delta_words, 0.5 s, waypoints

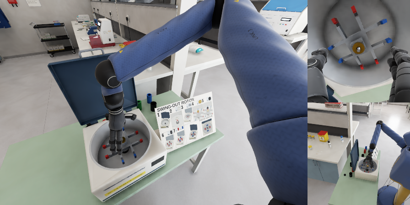R -174 542 377, -7 100 2, -1 2 -100, 151, tips 0 -87 178, 15 87 180, -15 86 179. Base. Head -11 40. Camera 739, 0 65 76, 100 0 0

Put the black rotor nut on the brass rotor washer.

R left 4 up 14 away 15 tipnear 1 close 12t500507499i500492499m500492499 B500500500 E501500
